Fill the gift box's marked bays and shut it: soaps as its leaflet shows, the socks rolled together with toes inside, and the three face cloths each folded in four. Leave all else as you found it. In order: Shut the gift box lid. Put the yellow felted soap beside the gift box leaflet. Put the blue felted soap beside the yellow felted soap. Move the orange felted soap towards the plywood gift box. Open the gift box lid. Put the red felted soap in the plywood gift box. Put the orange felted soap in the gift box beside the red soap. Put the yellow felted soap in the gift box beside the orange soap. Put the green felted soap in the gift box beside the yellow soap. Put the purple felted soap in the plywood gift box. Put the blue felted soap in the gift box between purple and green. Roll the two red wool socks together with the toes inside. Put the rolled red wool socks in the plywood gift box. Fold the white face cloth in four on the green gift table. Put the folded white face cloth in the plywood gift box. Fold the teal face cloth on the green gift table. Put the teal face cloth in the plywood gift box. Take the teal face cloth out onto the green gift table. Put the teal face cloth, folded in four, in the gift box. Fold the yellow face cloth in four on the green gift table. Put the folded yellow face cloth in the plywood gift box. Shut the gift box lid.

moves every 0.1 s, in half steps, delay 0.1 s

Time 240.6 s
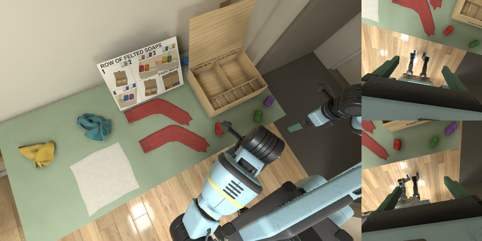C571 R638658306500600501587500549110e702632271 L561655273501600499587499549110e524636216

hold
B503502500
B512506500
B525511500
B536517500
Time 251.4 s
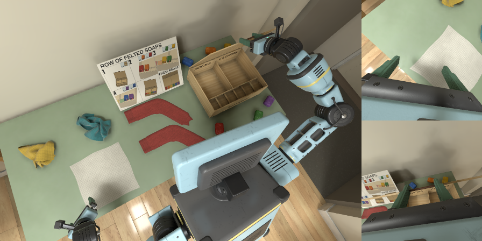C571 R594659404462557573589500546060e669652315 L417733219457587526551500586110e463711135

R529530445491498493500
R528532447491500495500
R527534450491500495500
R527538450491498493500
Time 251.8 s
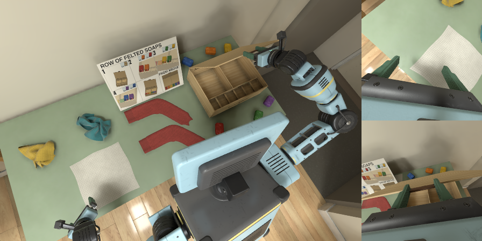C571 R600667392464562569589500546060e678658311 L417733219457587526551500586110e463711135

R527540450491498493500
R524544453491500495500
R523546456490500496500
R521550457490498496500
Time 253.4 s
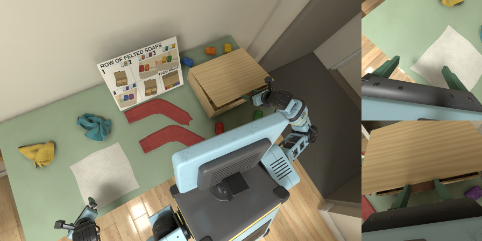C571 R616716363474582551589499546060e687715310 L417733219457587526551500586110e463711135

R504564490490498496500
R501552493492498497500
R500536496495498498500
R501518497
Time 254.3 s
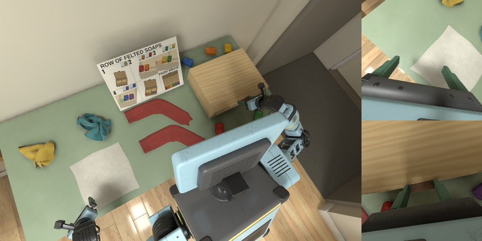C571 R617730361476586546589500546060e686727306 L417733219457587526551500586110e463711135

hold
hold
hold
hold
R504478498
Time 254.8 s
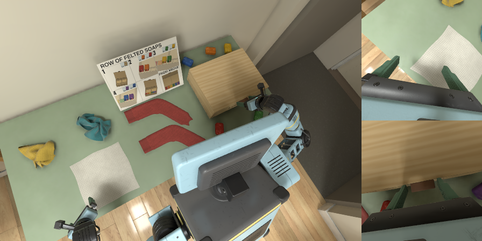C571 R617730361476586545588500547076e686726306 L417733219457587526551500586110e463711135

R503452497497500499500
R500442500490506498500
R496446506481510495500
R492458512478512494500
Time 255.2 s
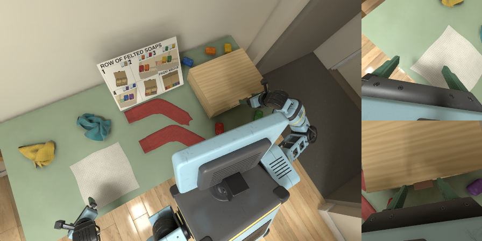C571 R617720360479589541590501544076e687716310 L417733219457587526551500586110e463711135

R490470517480512493500
R487478521480512493500e487340495
R481484527476514495500e460362508
R473488535474516494500
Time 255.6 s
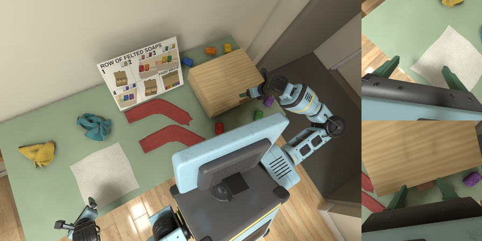C571 R615714364486595529593503537076e688680311 L417733219457587526551500586110e463711136

R469492539475520493500
R467498540479524491500
R465502545481526491500
R463502546482524493500
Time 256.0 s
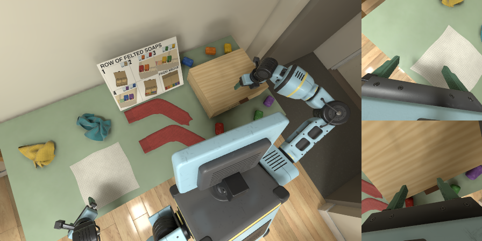C571 R607712373495599510598503519076e672657317 L417733219457587526551500586110e463711135

R468502537487518495500
R477500527491512495500
R488498514495506498500
hold
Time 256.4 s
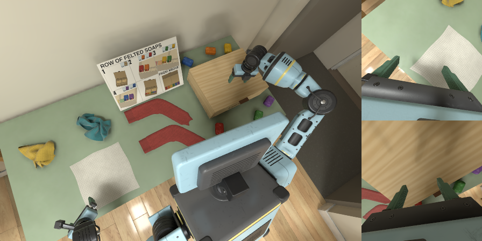C571 R601713381500600500600500506076e655651326 L417733219457587526551500586110e463711136

hold
hold
hold
R503500501
hold
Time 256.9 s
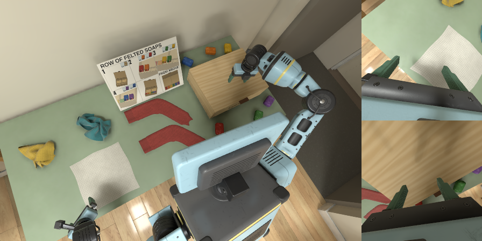C571 R601713381500600500600500506076e654651326 L417733219457587526551500586110e463711135

R503500501500502500500
hold
hold
hold
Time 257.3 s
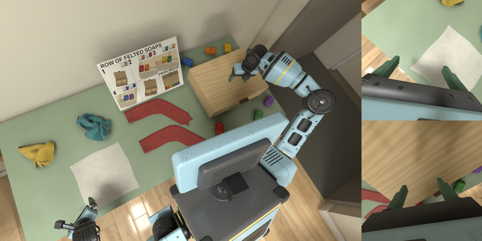C571 R601713381500600500600500505076e655652326 L417733219457587526551500586110e463711135

B501499500
B503495500
B507490500
B511484500
B515479500
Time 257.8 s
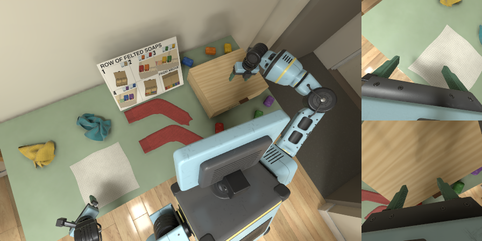C571 R603712384500600500600500505076e656652328 L418733222457587526551500586110e464711138

B518475500
R500502500 B521471501
B523469501
B524467500
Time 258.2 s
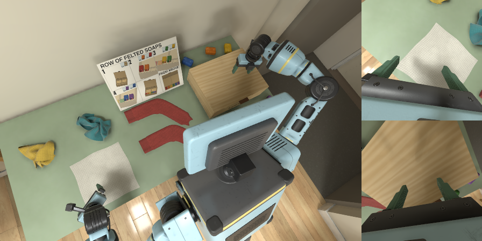C571 R608712395500600500600500505076e661652340 L424733233457587526551500586110e470711150

B525465500
B525464501
B525465501
B524466500
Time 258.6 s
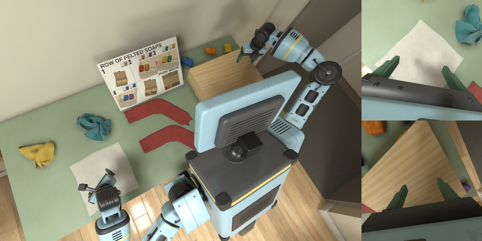C571 R616713412500600500600500505076e669652358 L432733250457587526551500586110e478711167

B523468500
B521471500
B518475500
B515479500
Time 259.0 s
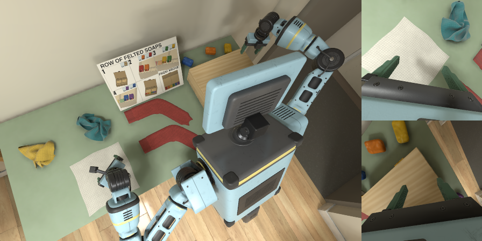C571 R623713429500600500600500506076e677652374 L439733266457587525551500586110e486711183

B512483501
B508488501
B504494500
hold
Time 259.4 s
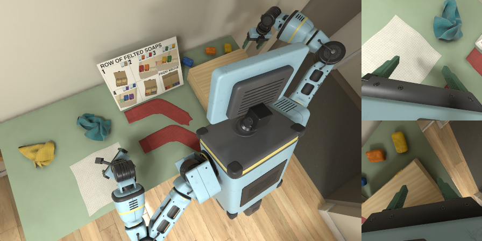C571 R627713437500600500600500506076e681652382 L443733274457587525551500586110e490711191

hold
hold
hold
hold
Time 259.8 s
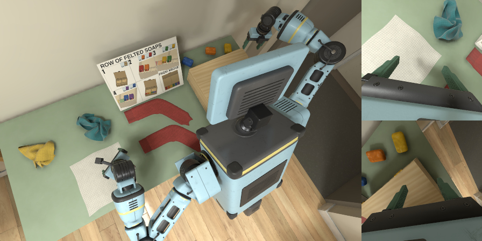C571 R627713437500600500600500506076e681652383 L443733274457587525551500586110e490711191

hold
hold
R488502523
R474504548
R463512568
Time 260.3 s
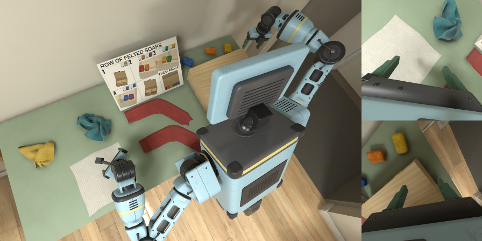C571 R626713439500600500600500506076e679652384 L444733274457586526551500586110e490711192

R455518580e425536549
R454528582502500499500e425558553
R458540581e421566549
R462552575e419570540
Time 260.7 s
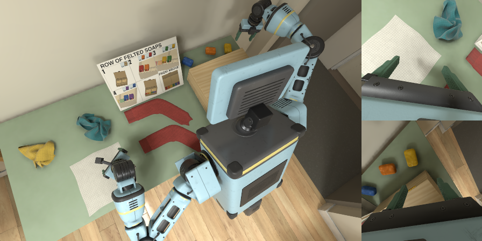C571 R617716456500600499600500506076e663659394 L443733274457587525551500586110e490711192

R466558564e424574532
R476554547502498499500e447572522
R486542528e470566517
R495524515e490544508
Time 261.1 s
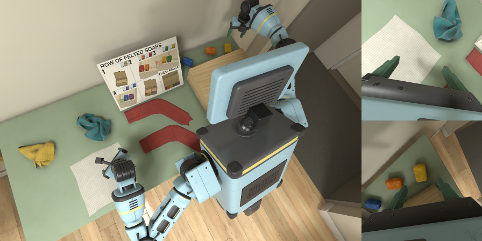C571 R611727469500600499600500506076e647675402 L443733274457587525551500586110e490711192

hold
hold
hold
R500500500
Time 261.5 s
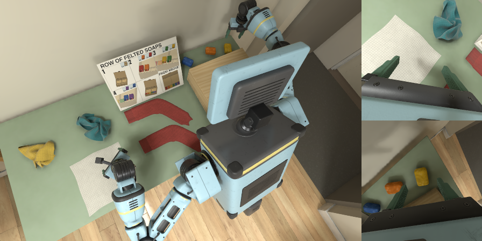C571 R610731471500600500600500506076e646681403 L443733274457587525551500586110e490711191

hold
hold
R497500499
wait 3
R500518500500502500500
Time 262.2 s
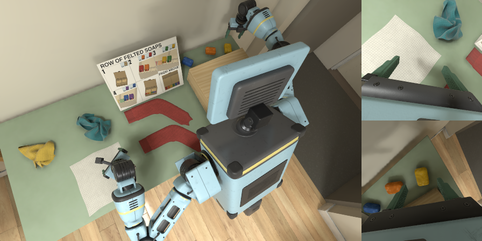C571 R610731471500600500600500506076e646681403 L443733274457587525551500586110e490711191

R500536500
R502554499500502500500
R501566497500502500500
R499570498
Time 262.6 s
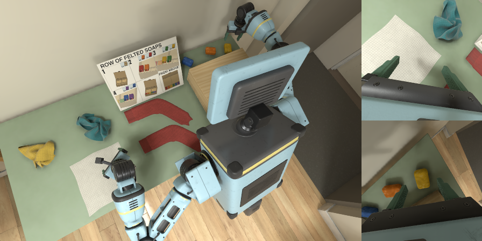C571 R609737471500600500600500505076e647683404 L443733274457587525551500586110e490711191

R499566498500502500500
R500552500
R500534500501502502500
R500516500
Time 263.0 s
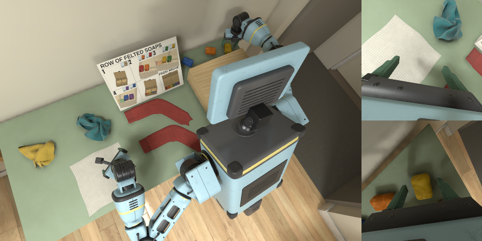C571 R610752471500600500600500504076e648690405 L443733275457587525551500586110e490711191

hold
hold
hold
R499500498500500500496
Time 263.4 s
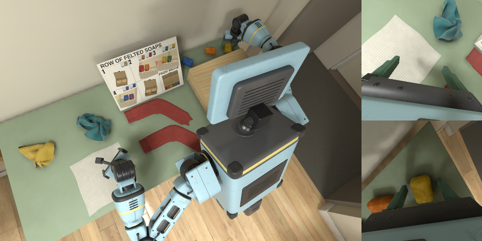C571 R610754471500600500600500503076e648691405 L443733274457587525551500586110e490711191

hold
R500500500500500500496
R501500502
R500500500500500500496
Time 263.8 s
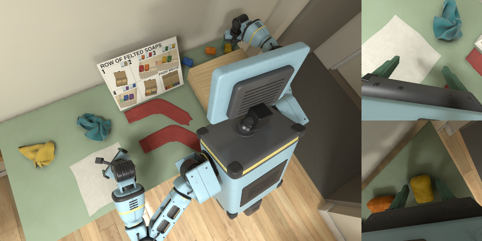C571 R609754471499600500600500503068e648691405 L443733274457587525551500586110e490711191

hold
R500500500500500500496
hold
R500500500500500500496
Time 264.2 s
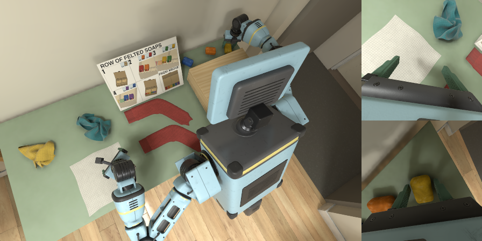C571 R609754471499600500600500503060e648691405 L443733274457587525551500586110e490711191

hold
R500500500500500500496
hold
R500500500500500500496
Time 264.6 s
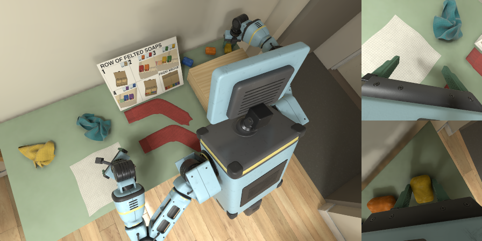C571 R609754471499600500600501503052e648691405 L443733274457587525551500586110e490711191

hold
R500500500500500500496
hold
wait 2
R500500500499500498496
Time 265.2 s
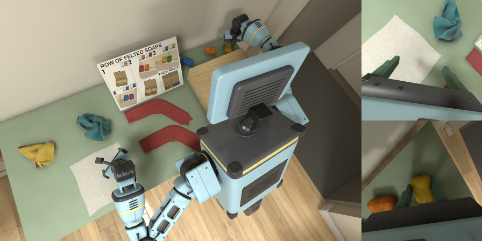C571 R609754471499600500600501503046e648691405 L443733274457587525551500586110e490711191

hold
R500500500500500500500
hold
hold
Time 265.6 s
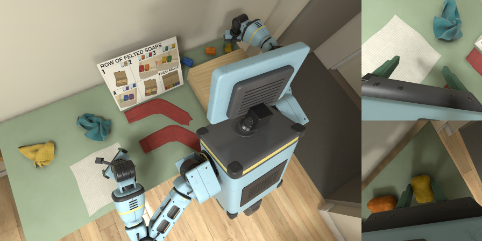C571 R609754471500600500600500503046e648691405 L443733274457587525551500586110e490711191

R500476500
R500446500
R499418498
R499406492500498500500
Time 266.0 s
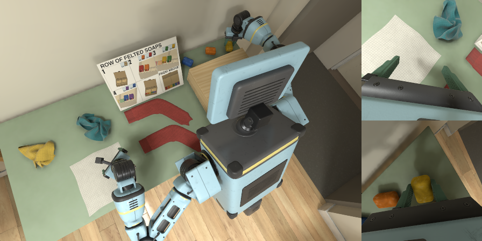C571 R609747471500600500600500503046e648688404 L443733275457587525551500586110e490711191

R495402483499494498500
R490408472499492498500
R478426453498490501500
R468446435498488501500
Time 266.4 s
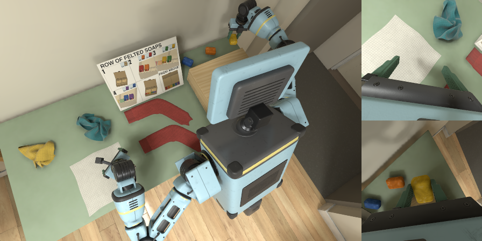C571 R607726466500600500600500508046e650677403 L443733275457587525551500586110e490711191

R456468425500486500500e529480492
R445486421500484500500
R441496421498486501500
R436494421498488501500
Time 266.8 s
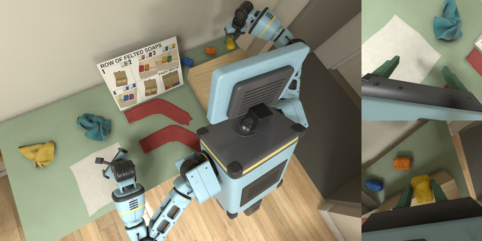C571 R599720452501600501598499517046e656672401 L444733274457587525551500586110e490711191

R435494423498490501500
R433496424498490501500
R434498426498490501500
R436498429500490500500e465498499
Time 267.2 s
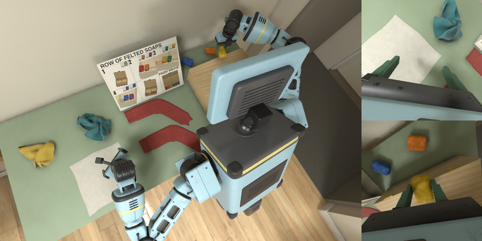C571 R582719433500600500596500527046e653668400 L443733274457587525551500586110e490711192

R452498447500492500500e473520507
R470500465500494500500e484556518
R483500481498498501500e487574521
Re492550512
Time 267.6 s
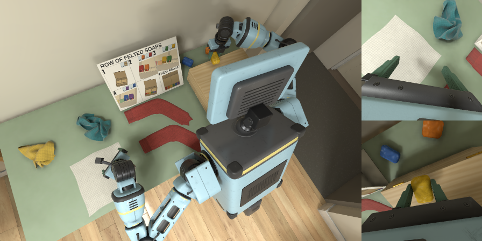C571 R573719422500600500595500532046e647673401 L443733274457587525551500586110e490711192

hold
hold
hold
hold
R522490495e524482496
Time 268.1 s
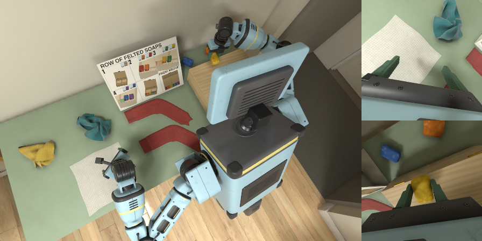C571 R572719422500600500595500531046e646679403 L443733274457587525551500586110e490711192

R546480491500498500500e552476494
R569472488
R583470485500498500500
R586466483500498500500
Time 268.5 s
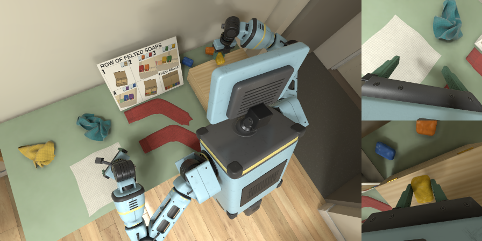C571 R581715420500600500595500532046e655676402 L443733274457587525551500586110e490711192

R586464483497498499500e579480477
R584464484497498499500e578470469
R586464483500496500500e577480467
R586466483e574484465
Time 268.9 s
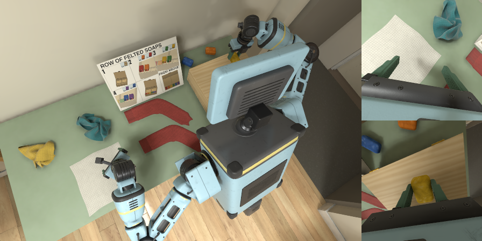C571 R598709417500600500594500534046e673671396 L443733275457587525551500586110e490711192

R583468485499498498500e568490465
R566472487e551498472
R544482492e535498479
R520492496
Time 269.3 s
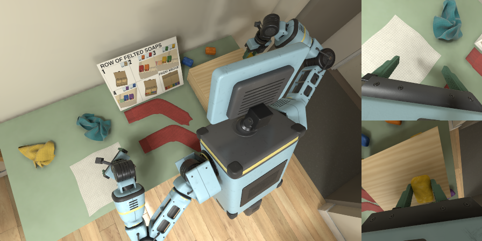C571 R618701412500600500593500536046e688670389 L444733274457587526551500586110e490711192

R504496500500498500500
hold
hold
hold
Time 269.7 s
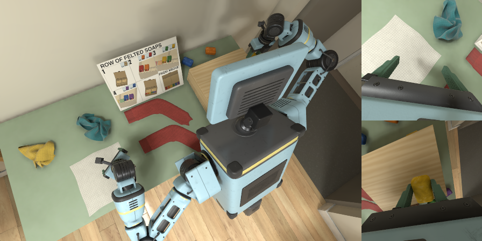C571 R620700412500600500593500537046e690669387 L444733274457587525551500586110e490711192

R500498500
R503498501500502500500
R505496502
R509496501500502500500
R512494502e510494492
R514494503500502500500e511490489
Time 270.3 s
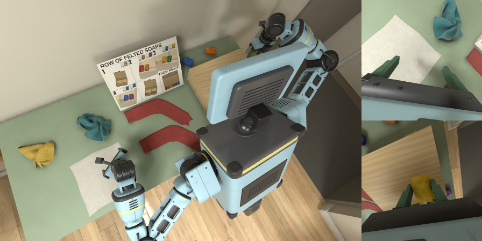C571 R621700412500600500593500536046e690670387 L443733275457587525551500586110e490711192

R517492504503504501500e512492488
R519490505503506501500e514494487
R522490506e513490486
R524490505500504500500e515492485
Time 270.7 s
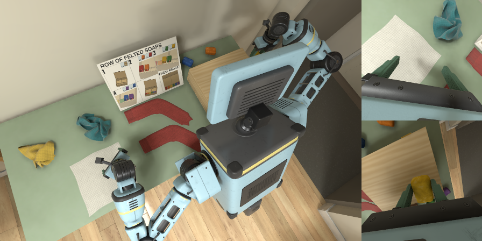C571 R625698413499600501594500533046e693668384 L443733275457587525551500586110e490711192

R526488504502506499500e517494484
R530488505502508499500e521496483
R532488504503508501500e522496480
R534488503503506501500e523496477
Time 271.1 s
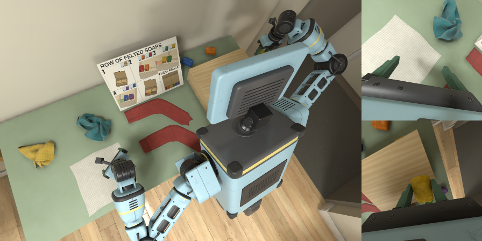C571 R631696414499600502596500528046e697666381 L443733274457587525551500586110e490711192

R536488502502506499500e523496477
R536490504502508499500e523498477
R538492503503508501500e523500477
R540492503503508501500e525502477
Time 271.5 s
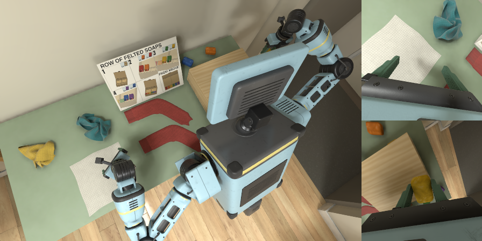C571 R639693414499600504597500523046e702666376 L443733274457587525551500586110e490711192

R539492501503508501500e523502477
R539494499504508498500e524504475
R539496499504508498500e521508478
R539498499503508501500e523510477
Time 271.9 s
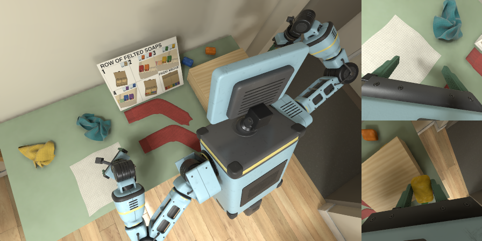C571 R648692415499600507599500517046e707667370 L444733274457587525551500586110e490711192

R539500499503506501500e523512477
R536502498504506498500e521512478
R533504497504506498500e519512479
R532506498503504501500e519514479
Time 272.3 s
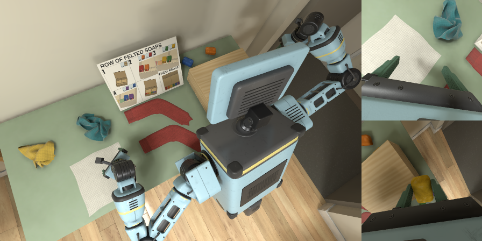C571 R656692414499600509599500513046e712670365 L444733275457587525551500586110e490711192

R529508497503502501500e518516481
R525510498504502500500e517518484
R523512497e516522487
R518516497504500498500e513524490
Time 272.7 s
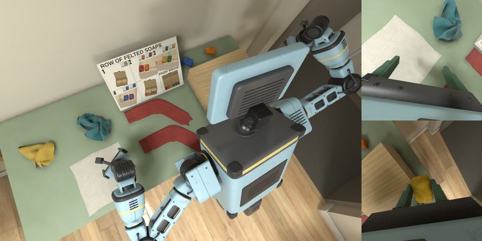C571 R663694413498599512600500509046e716673361 L444733275457587526551500586110e490711192

R514516498504498500500e511532495
R509516501504496500500e506544508
R504514500e500552520
R500510500502496499500e497542519
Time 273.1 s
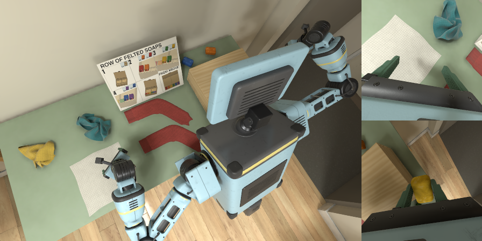C571 R666698413498599516599500511046e718681361 L444733274457587525551500586110e490711192

R496508502503496501500e498528512
R496508500503496501500e499518507
R496508500502496499500e500512504
R492506501502494499500e498510505
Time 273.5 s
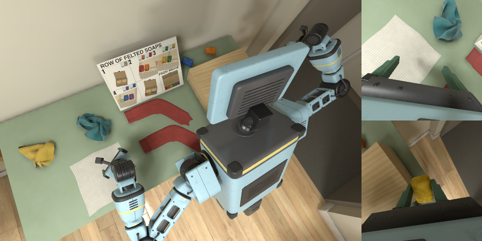C571 R666700413497598517599500514046e718688364 L443733275457587525551500586110e490711192

R490506502503492501500e499508507
R488506503503492501500e500510506
R487502501503492501500e496508506
R486502502503492501500e495506509
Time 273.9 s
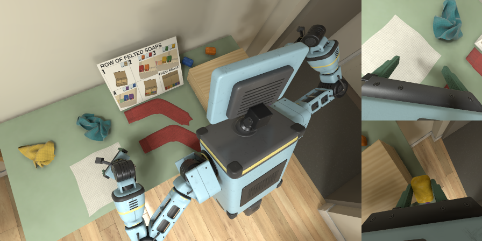C571 R664701414496598519598500519046e717690365 L443733275457587525551500586110e490711192

R484502503503492501500e495508509
R484500503503494501500
R486498502503494501500
R486498502503492501500
